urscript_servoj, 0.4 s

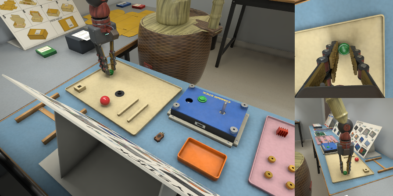R joints 0 -1 44 112 0 24 91, 424 2 39, 0 0 -100, -100 1 0, 25. Torso joints 247. Camera 764 599 457, -51 -55 -66, -72 69 -1
servoj([-0.0021, -0.0087, 0.7629, 1.9618, 0.0006, 0.4214, 1.5838])
rq_move(206)
set_torso([0.247])

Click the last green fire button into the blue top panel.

servoj([-0.0050, -0.0094, 0.7645, 1.9634, -0.0070, 0.4178, 1.5897])
rq_move(233)
